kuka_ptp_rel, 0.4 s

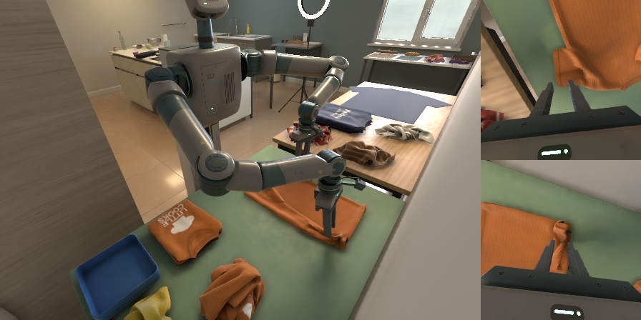R joints 70 17 -83 79 60 -82 54, 713 -59 52, 20 -1 -98, 14 -99 4, 32. L joints 84 49 -111 132 68 -74 73, 425 227 62, 0 0 -100, -24 -97 0, 40. Torso joints 718. Base. Camera 852 -616 699, -59 57 -57, 72 70 -4

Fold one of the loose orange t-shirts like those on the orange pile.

R: PTP_REL {A1 -1.87, A2 -0.20, A3 -0.20, A4 -2.72, A5 -1.31, A6 2.97, A7 -1.69}
